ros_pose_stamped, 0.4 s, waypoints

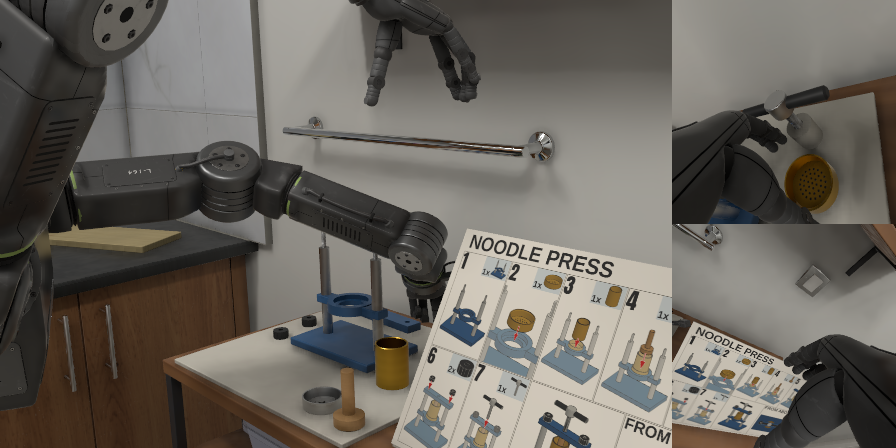R 523 -159 461, 0 0 -100, 100 0 0, 81, tips 13 -10 103, 18 89 104, 3 90 105, -11 90 102, -24 88 86. L 685 148 61, 5 -4 -100, -46 -89 1, 78, tips 13 6 105, 20 -85 105, 5 -85 106, -8 -34 55, -18 -33 50. Base. Camera 191 -936 515, 28 93 -22, 95 -30 -4
right_pose: {position: {x: 0.5227, y: -0.1590, z: 0.4607}, orientation: {x: -0.707, y: -0.707, z: 0.001, w: 0.000}}
right_gripper: {position: 0.0806}
right_thumb: {thumb_x: 0.0125, thumb_y: -0.0104, thumb_z: 0.1033}
right_index: {index_x: 0.0178, index_y: 0.0890, index_z: 0.1043}
right_middle: {middle_x: 0.0033, middle_y: 0.0896, middle_z: 0.1053}
right_ring: {ring_x: -0.0105, ring_y: 0.0899, ring_z: 0.1022}
right_little: {little_x: -0.0237, little_y: 0.0878, little_z: 0.0858}
left_pose: {position: {x: 0.6852, y: 0.1478, z: 0.0608}, orientation: {x: 0.970, y: -0.239, z: 0.031, w: 0.011}}
left_gripper: {position: 0.0782}
left_thumb: {thumb_x: 0.0127, thumb_y: 0.0062, thumb_z: 0.1046}
left_index: {index_x: 0.0198, index_y: -0.0847, index_z: 0.1053}
left_middle: {middle_x: 0.0054, middle_y: -0.0845, middle_z: 0.1055}
left_ring: {ring_x: -0.0083, ring_y: -0.0339, ring_z: 0.0552}
left_little: {little_x: -0.0177, little_y: -0.0330, little_z: 0.0498}
base: {forward: 0.0000, left: 0.0000, turn_left: 0.000}

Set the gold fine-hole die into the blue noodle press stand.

right_pose: {position: {x: 0.5227, y: -0.1591, z: 0.4607}, orientation: {x: -0.707, y: -0.707, z: 0.001, w: 0.000}}
left_pose: {position: {x: 0.6906, y: 0.1513, z: 0.0455}, orientation: {x: 0.978, y: -0.204, z: 0.034, w: 0.007}}
left_gripper: {position: 0.0783}
left_thumb: {thumb_x: 0.0127, thumb_y: 0.0054, thumb_z: 0.1043}
left_index: {index_x: 0.0198, index_y: -0.0832, index_z: 0.1053}
left_middle: {middle_x: 0.0054, middle_y: -0.0834, middle_z: 0.1055}
left_ring: {ring_x: -0.0080, ring_y: -0.0340, ring_z: 0.0550}
left_little: {little_x: -0.0176, little_y: -0.0328, little_z: 0.0502}
